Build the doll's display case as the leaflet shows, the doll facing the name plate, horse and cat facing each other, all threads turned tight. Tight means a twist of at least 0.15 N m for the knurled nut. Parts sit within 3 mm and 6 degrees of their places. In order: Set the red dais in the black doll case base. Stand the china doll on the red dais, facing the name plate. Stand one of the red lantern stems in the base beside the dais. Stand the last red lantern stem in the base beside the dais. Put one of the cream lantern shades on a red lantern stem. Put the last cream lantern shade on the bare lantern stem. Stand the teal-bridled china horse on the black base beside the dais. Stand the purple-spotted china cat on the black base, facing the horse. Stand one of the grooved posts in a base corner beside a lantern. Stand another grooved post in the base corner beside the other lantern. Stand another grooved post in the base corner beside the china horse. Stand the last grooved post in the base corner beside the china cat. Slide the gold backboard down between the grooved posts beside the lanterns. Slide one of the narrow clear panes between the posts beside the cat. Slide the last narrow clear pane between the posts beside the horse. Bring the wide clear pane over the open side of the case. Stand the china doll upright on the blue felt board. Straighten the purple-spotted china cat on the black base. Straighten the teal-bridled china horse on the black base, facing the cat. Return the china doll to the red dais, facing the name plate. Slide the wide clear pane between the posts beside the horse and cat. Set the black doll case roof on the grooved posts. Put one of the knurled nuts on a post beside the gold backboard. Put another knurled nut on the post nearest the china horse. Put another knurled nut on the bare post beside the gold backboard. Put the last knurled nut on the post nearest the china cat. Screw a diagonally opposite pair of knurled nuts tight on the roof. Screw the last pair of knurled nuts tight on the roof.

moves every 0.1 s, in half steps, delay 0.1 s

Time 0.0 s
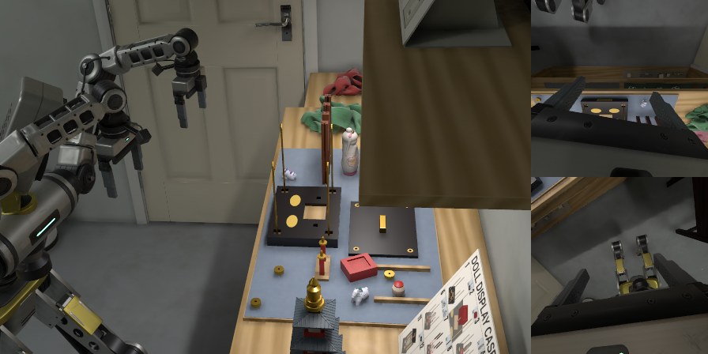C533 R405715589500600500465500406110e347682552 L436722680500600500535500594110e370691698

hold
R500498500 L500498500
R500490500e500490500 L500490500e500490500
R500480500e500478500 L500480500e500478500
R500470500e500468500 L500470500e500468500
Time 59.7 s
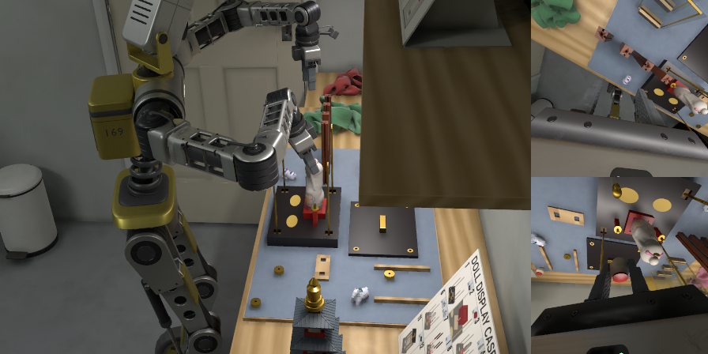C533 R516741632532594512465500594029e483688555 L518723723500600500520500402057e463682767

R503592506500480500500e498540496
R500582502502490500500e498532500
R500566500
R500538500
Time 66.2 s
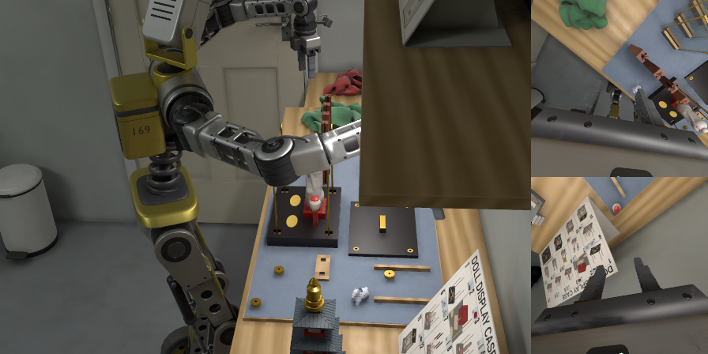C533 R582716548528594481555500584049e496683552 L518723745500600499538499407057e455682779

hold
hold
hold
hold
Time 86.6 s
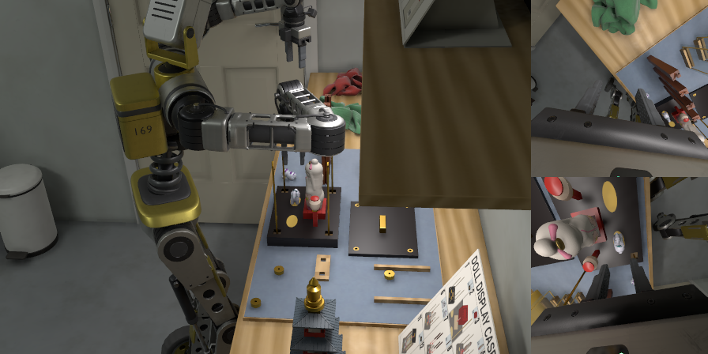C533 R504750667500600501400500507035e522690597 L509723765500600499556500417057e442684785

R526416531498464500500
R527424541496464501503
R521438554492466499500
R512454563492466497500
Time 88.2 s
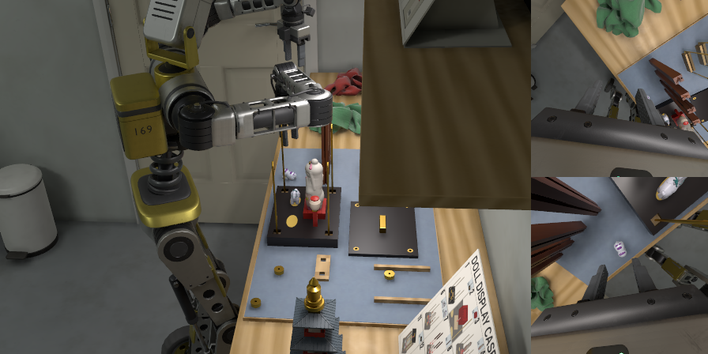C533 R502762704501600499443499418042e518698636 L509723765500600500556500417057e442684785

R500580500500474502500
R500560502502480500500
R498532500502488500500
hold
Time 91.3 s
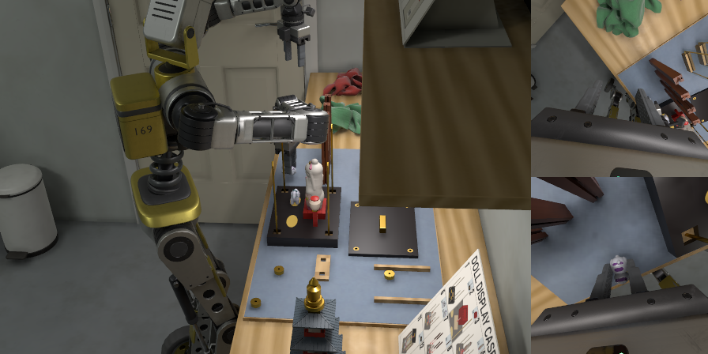C533 R501783705500600500458500409026e515709636 L509723765500600500556500417057e442684785

R508398487498534500500
R512400480500534500500
R517404472500536500500
R521408461498536500500
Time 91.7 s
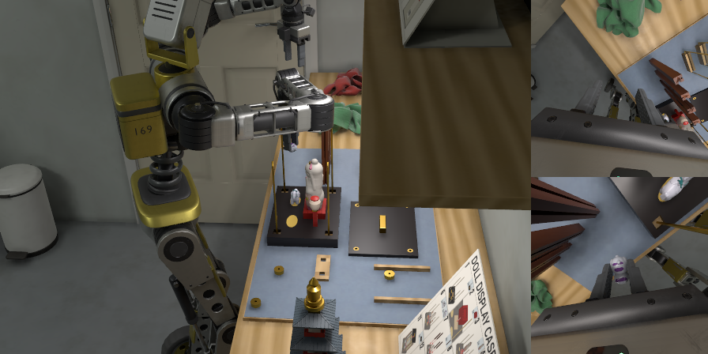C533 R503761702500600500437501422026e519698632 L509723765500600500556500417057e442684785

R524416449498534500500
R524426434498534500500
R514436422498534500500
R503448415498532500500e504464421
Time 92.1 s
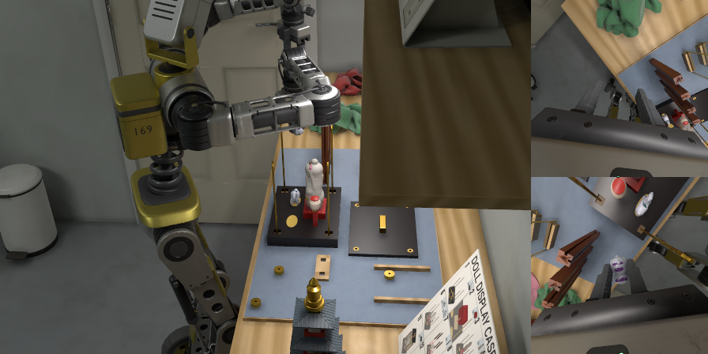C533 R508740689500600499417500445026e522686616 L509723765500600500556500417057e442684785

R490466408500532500500
R482482404500532500500
R478502402500534500500
R476520406500536502500
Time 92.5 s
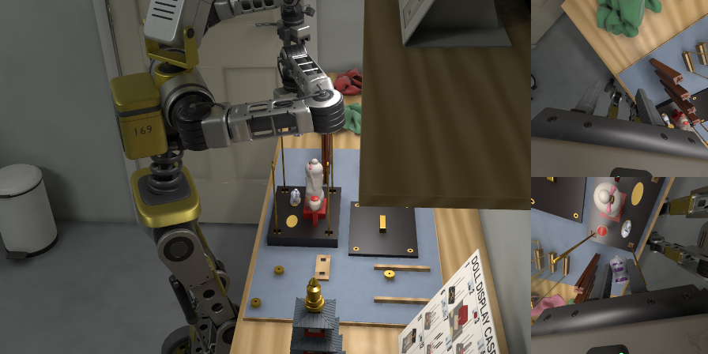C533 R507733671501600500407501464026e522683600 L509723765500600500556500417057e442684785

R479538414500536502500
R484552419500534500500
R487564425500534500500
R488576435500532502500
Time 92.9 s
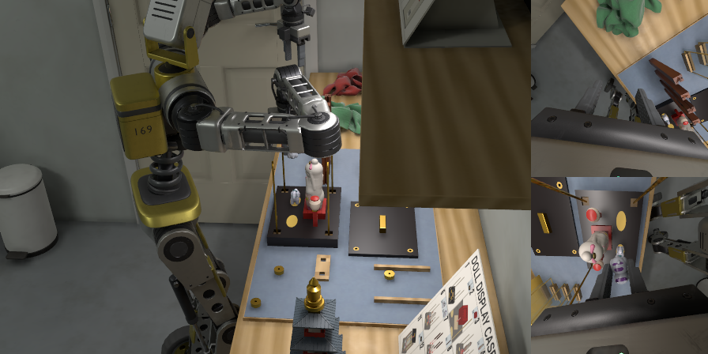C533 R502741651501600500400501491026e517687580 L509723765500600500556500417057e442684785

R492586449498524502500
R495594462500518500500
R497600478500512498500e486542482
R499598490e494542499
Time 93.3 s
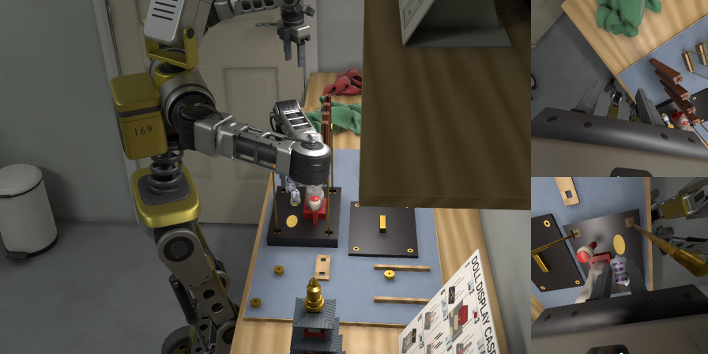C533 R500760639500600500401500511026e510697568 L509723765500600500556500417057e442684785

R500586498e499538506
R500568500
R500536500
hold
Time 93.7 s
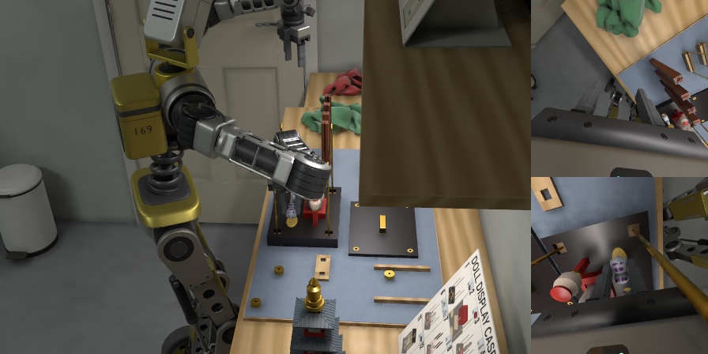C533 R500780638500600500401500513026e510706569 L509723765500600500556500417057e442684785

R500500500
hold
R500502500
R500510500
R500518500
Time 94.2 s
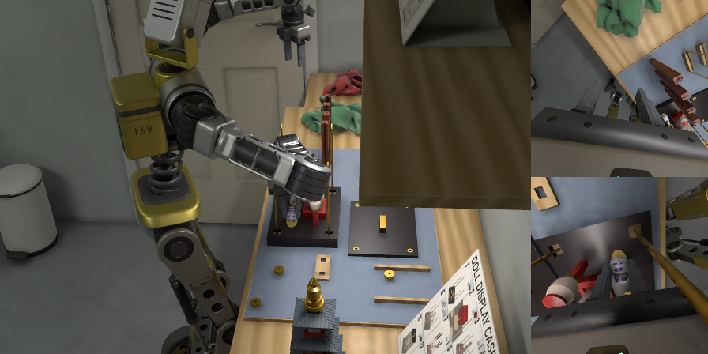C533 R500781638501600500401501513026e509707569 L509723765500600500556500417057e442684785

R500514500
hold
hold
R500502500500500502512
hold
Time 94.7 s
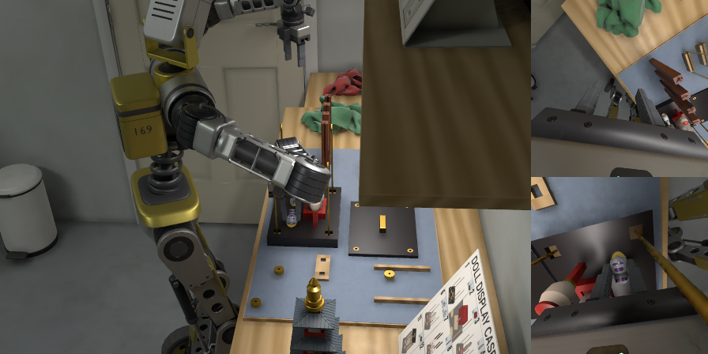C533 R500783638501600500401501513026e509707569 L509723765500600500556500417057e442684785

hold
hold
hold
hold
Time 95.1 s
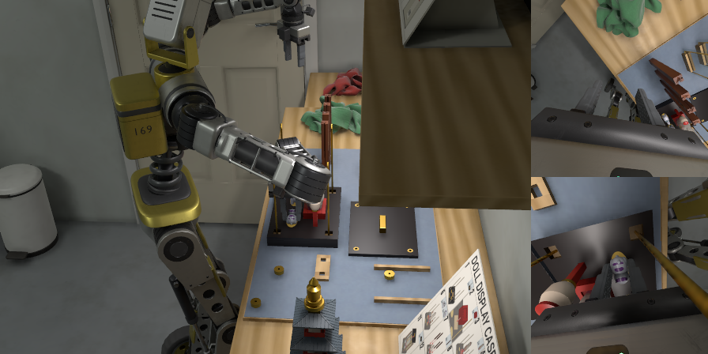C533 R500783638500600500401500513038e509707569 L509723765500600500556500417057e442684785

hold
hold
R500466500
R500430500
R500408502
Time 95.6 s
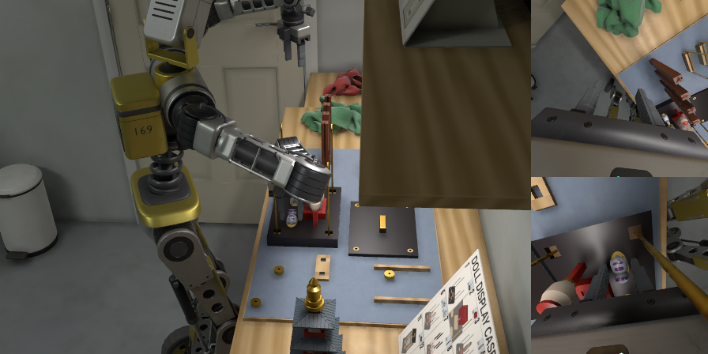C533 R500780638500600500401500513038e509706569 L509723765500600500556500417057e442684785

R501400506502500500500e503450496
R503396512e506448501
R508396519e514446512
R512400529500500500500
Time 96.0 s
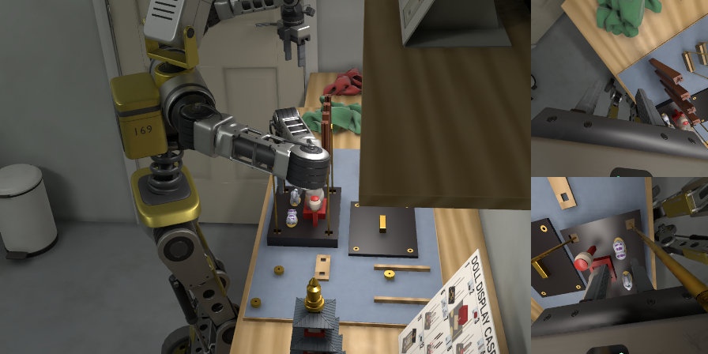C533 R501755640500600501401500513038e511693568 L509722765500600500556500417057e442684785

R517404538502500500500
R523412554
R528424565
R534438578502502500500
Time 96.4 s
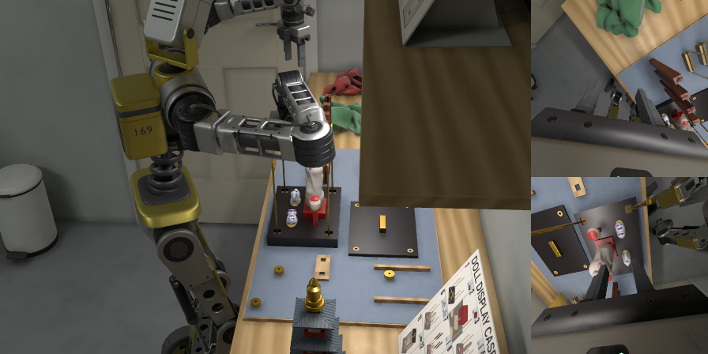C533 R504737647501600502401500513038e514685575 L509723765500600500556500417057e442684785

R539454586
R544468589504500499500
R546480593
R550496594504500499500
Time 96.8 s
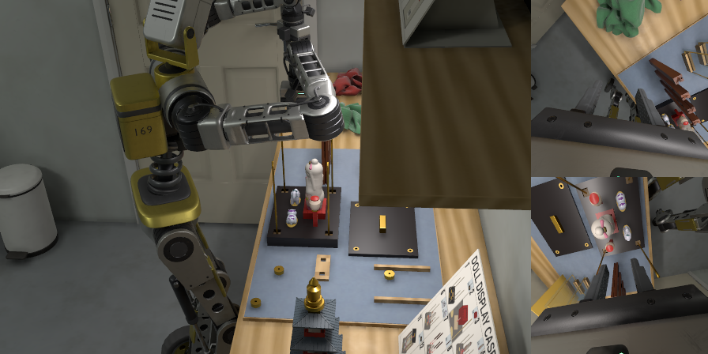C533 R512726666500600504401500514038e520680593 L509723765500600500556500417057e442684785

R550512592506500499503
R547532589508500499500
R543548581510500497500
R532556564512500497500
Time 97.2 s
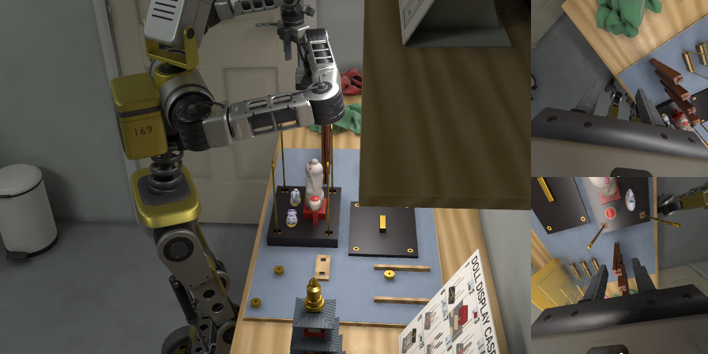C533 R523728686500600507401499513041e522681611 L509723765500600500556500417057e442684785

R520554546512500497500
R511536523
hold
R500502500
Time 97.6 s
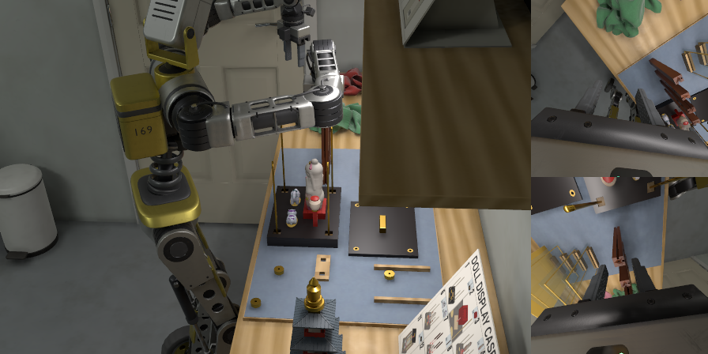C533 R528738697502599513401500513041e522687618 L509723765500600500556500417057e442684785

hold
R500504500
R500524500e500502502
R500544500e500514500 Le500494500
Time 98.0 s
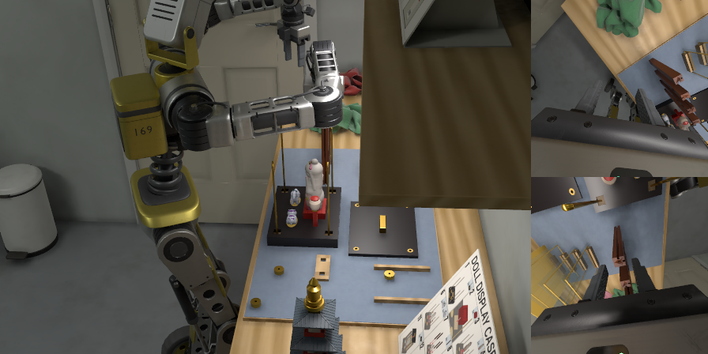C533 R528738697502599514401500513041e522687617 L509723765500600500556500417057e442684785

R500550500
R500546500
R500528500
hold
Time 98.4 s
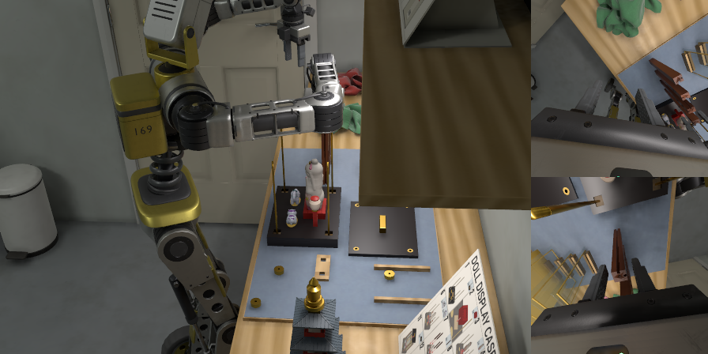C533 R528749697502599514401500513041e522692617 L509723765500600500556500417057e442684785

hold
R500500500500500500460
hold
hold
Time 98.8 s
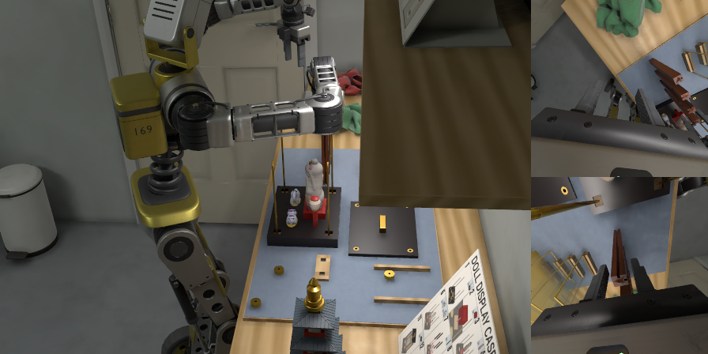C533 R528749697502599514401500513024e522692617 L509723765500600500556500417057e442684785

hold
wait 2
R500468500
R500436500
R500414500
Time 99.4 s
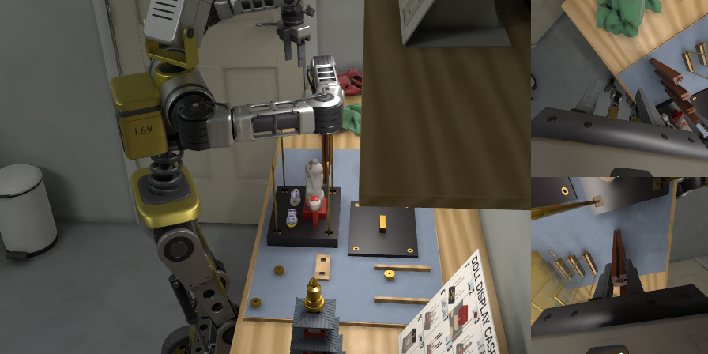C533 R528747697502599514401500513019e522691617 L509723765500600500556500417057e442684785

R500406498
R500400498
R500400498
R499402496
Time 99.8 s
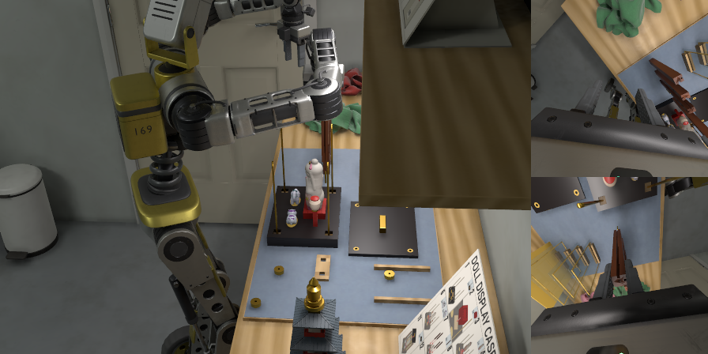C533 R528726697502599514401500514019e521681618 L509723765500600500556500417057e442684785

R499402494
R501402492502500500500
R500402486
R500408472502500500500
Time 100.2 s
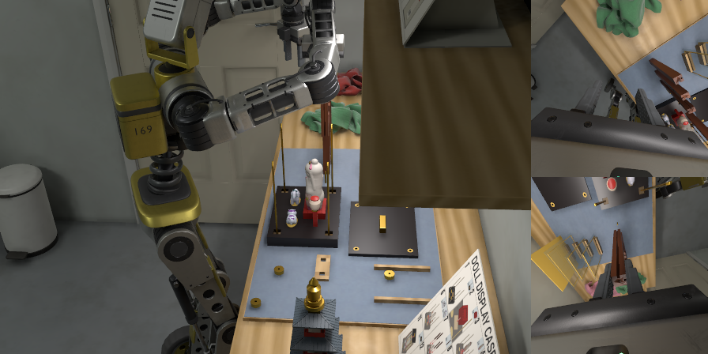C533 R528704695502599514401500513019e519670619 L509723765500600500556500417057e442684785

R503414459504500499500
R509424444506500499500e486456451
R512438436506500499500e484460438
R510462438502500500500e487472443
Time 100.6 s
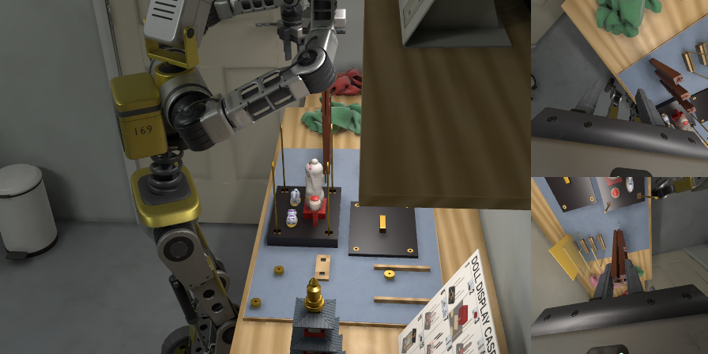C533 R528685687502598517401500513019e516661612 L509723765500600500556500417057e442684785

R509486446496500501500e489482457
R509512463492500501500e494496470
R507528477492500501500
R503522490
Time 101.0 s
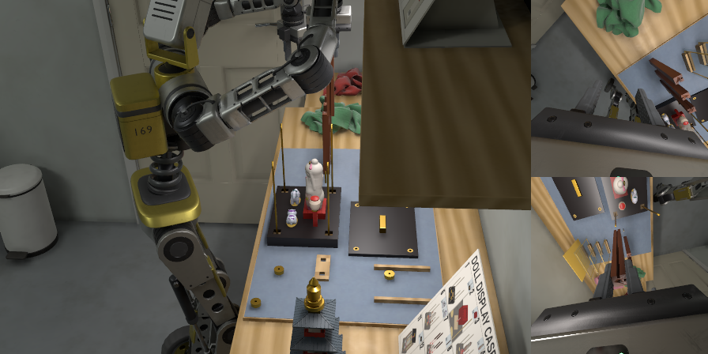C533 R531681675502599516401500513019e514657602 L509723765500600500556500417057e442684785

R499508496498500500500
hold
hold
R500512502
